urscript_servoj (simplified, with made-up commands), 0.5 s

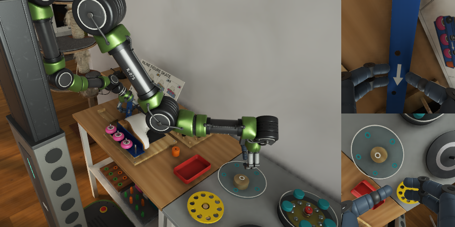R joints 55 23 72 40 -104 81, 427 -600 221, 0 0 -100, -64 -77 0, 18, tips 0 -18 130, 12 17 131, -12 17 130. L joints 10 -4 73 46 -45 100, 478 233 32, 13 1 -99, 75 -65 9, 25, tips 0 20 129, 12 -22 131, -12 -22 130. Torso joints 837. Base. Camera -333 -908 960, 60 57 -56, 71 -71 3
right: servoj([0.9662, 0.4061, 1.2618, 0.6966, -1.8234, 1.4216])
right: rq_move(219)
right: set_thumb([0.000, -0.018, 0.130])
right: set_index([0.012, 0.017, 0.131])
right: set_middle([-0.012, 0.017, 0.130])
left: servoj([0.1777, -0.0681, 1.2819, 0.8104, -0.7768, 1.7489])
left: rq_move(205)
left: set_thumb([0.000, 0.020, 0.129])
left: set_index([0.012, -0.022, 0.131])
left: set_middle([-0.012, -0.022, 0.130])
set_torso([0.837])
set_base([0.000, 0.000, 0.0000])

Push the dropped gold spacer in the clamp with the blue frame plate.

right: rq_move(218)
right: set_index([0.012, 0.016, 0.131])
left: servoj([0.1878, -0.0753, 1.2862, 0.8048, -0.7778, 1.7457])
left: rq_move(235)
left: set_thumb([0.000, 0.006, 0.120])
left: set_index([0.012, -0.010, 0.126])
left: set_middle([-0.012, -0.011, 0.126])
